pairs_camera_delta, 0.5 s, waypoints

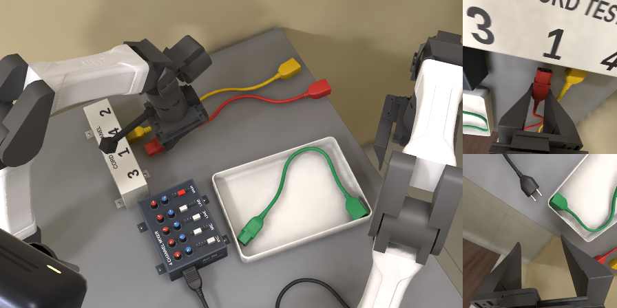R 294 29 1131, 1 50 86, -95 -26 16, 75. L -128 -24 1271, 18 40 90, -44 -78 44, 25. Camera 1120, -3 -50 -87

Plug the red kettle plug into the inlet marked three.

R: position x=+0 y=+0 z=+0 | L: position x=+3 y=+2 z=-1 rotation rx=-0.1 ry=+0.0 rz=-0.5 grip=-10
